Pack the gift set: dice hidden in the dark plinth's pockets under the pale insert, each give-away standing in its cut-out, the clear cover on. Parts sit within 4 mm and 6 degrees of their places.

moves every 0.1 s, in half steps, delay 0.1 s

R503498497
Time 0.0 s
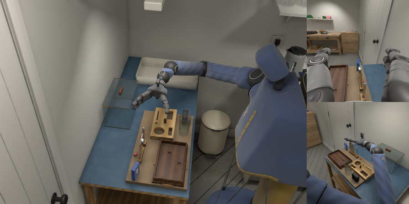C541 R499778566473507404404503527152t500408677i515590678m485590678e593818718

R503494497
R503486497e504490501
R501474498e506476502
R503464497e506466502
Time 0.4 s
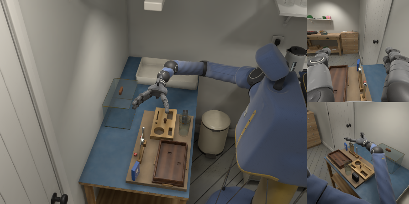C541 R499776566473507404404503527152t500408677i515590678m485590678e593818718

R501456496e503460503
R501448496e500456503
R501448498e502456501
R503452497e503456503
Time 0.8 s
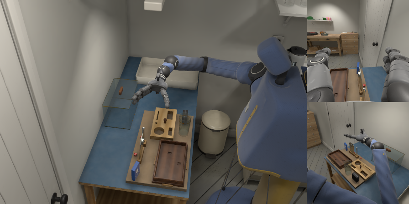C541 R499766566473507404404503527152t500408677i515590678m485590678e593809718

R503456497e506460502
R503458497e506462502
R501458498e506460502
R501454498e505458504
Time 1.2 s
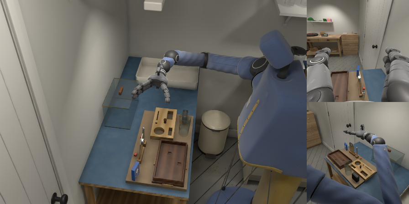C541 R499757566473507404404503527152t500408677i515590678m485590678e592800718

R503460497e506462502
R503460497e506462502
R503460497e506462502
R503458497e504462501
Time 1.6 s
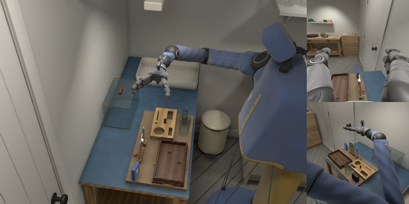C541 R499749566473507404404503527152t500408677i515590678m485590678e592791718

R501458496e504462501
R501458496e506460502
R503456497e506458502
R503456497e507458504
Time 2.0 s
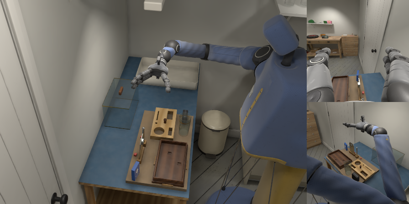C541 R499740566473507404404503527152t500408677i515590678m485590678e592783718

R503454497e506458502
R503454497e506456502
R503460497e507458504
R503470497e510464503
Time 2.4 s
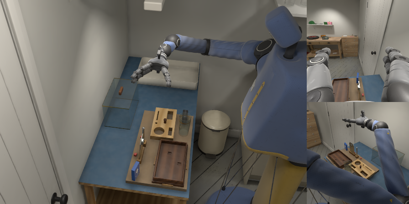C541 R499732566473507404404503527152t500408677i515590678m485590678e593773718

R503480497e509478502
hold
hold
hold
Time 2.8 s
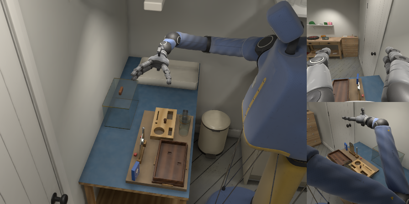C541 R499728566473507404404503527152t500408677i515590678m485590678e593768718

hold
hold
B499501500
B493507500
B482518500
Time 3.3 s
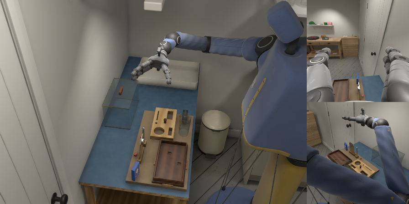C541 R499728566473507404404503527152t500408677i515590678m485590678e593768718

R506494490 B472528500
B465535500
B461539500
B459541500
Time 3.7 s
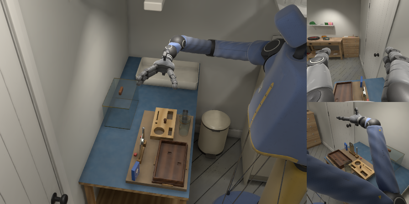C541 R508727554473507404404503527152t500408677i515590678m485590678e601768705

B462538499
B466534499
B475525500
B486514500
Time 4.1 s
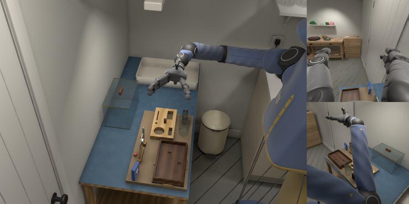C541 R521727535473507404404503527152t500408677i515590678m485590678e616768687

hold
hold
hold
hold
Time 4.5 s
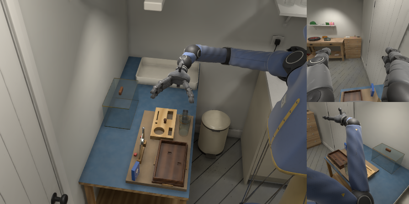C541 R523728533473506404404503528152t500408677i515590678m485590678e619769683

hold
R504498493503500503500
R497504497505500507500
R491510498508500512500
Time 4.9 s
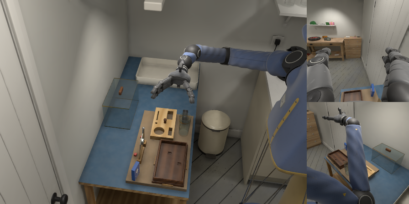C541 R524728531473507404404502528152t500408677i515590678m485590678e618768683

R491514495511498518500
R489518491518498526500
R486522488522496532500
R482526490527494539500
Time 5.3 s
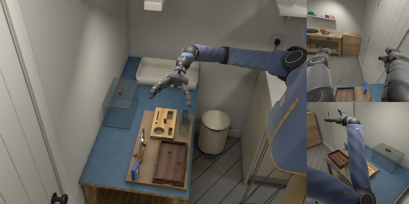C541 R521731531472511405404487526152t500408677i515590678m485590678e616766683

R478530492530494544500
R475534492535490551500
R474538491540486555500
R470538492543484558500e463450497
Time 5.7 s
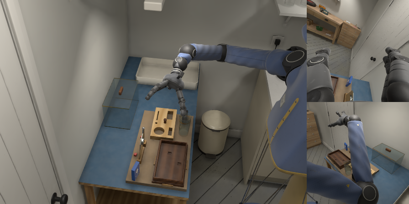C541 R516739530472523407414452514152t500408677i515590678m485590678e610761682

R471536494544480559500
R471534497544476559500
R473536498544474559500
R473534501544470556500
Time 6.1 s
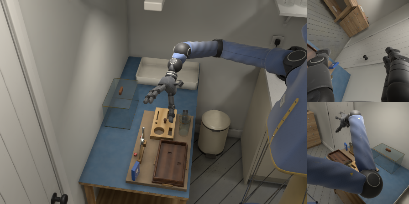C541 R510748529472539412443420483152t500408677i515590678m485590678e602751680

R473532503545468555500
R475530505544466553500
R476530506544462551500e463444484
R475528508545460549500e463440484
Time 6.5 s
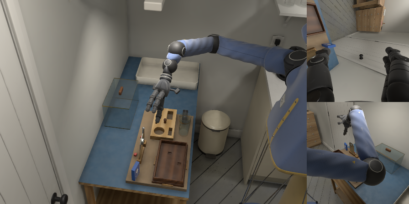C541 R503756531473554420487416447152t500408677i515590678m485590678e594742677

R475526508543458548500e463442482
R477526512543454545500
R477524515543452545500
R477524515543448542500
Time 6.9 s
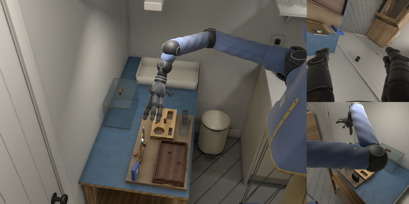C541 R498763533475568431535440428152t500408677i515590678m485590678e586730673

R477524515543448539500
R479522516540446537500
R480522517539444534500
R480522520541442532500
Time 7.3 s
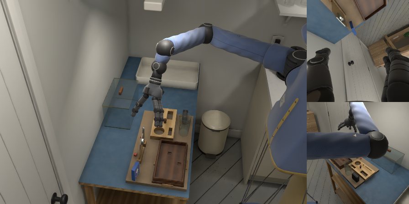C541 R492769538477579444575478438152t500408677i515590678m485590678e579720668

R480522520541440529500e469442466
R479522521540438527500
R480520523539436523500
R482522524538436520500
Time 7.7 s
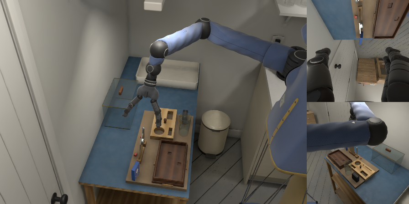C541 R487775543480589459597510476152t500408677i515590678m485590678e572708661

R482522524537434518500
R482522524537434516500
R482524524535434511500
R482522524535432509500
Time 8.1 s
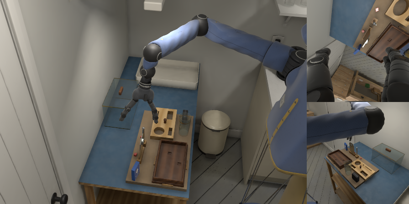C541 R483781549484595475593523529152t500408677i515590678m485590678e567699653

R485522524532432506500e475446449
R486522522531434503500e477408435
R485522524531434500500e481380421
R484520525531434498500e481404418
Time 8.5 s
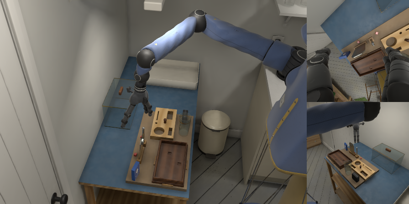C541 R479787556489599491565514575152t500408677i515590678m485590678e561686641

R485518527528434495500e477450425
R486520525525440492500
R488518524522446493500
R490514518519452493500
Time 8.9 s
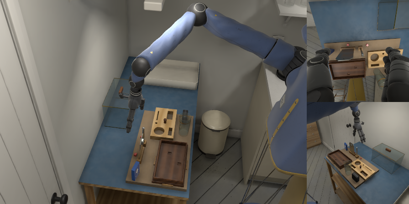C541 R476792562493600507522495597152t500408677i515590678m485590678e557671626

R492510512516462493500
R496506507514468493500
R496504507511474493500
R499502504507484495500
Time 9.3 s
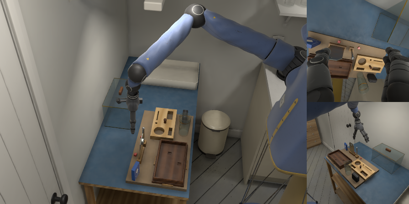C541 R474795566495598517491483598152t500408677i515590678m485590678e554669617

R500502503505490497500
R500500500
hold
hold
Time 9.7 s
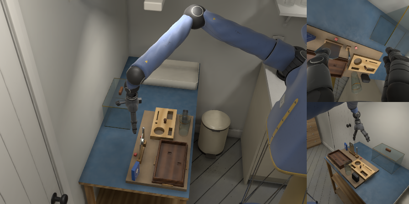C541 R473796567497598520481480596152t500408677i515590678m485590678e553668614

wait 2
R503496497
R504494495
R505494494
R504496495
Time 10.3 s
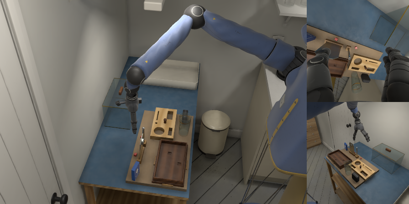C541 R473796567496598520481479596152t500408677i515590678m485590678e553668614

hold
hold
R508516499500506500500
R514536502500512500500
R517554504502518501500
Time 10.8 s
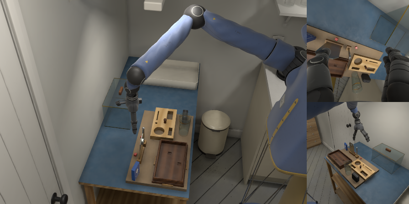C541 R474797567497598520483479596152t500408677i515590678m485590678e553669614

R516556503502518501500
R516560500500516500500
R513560500499512502500
R508562499
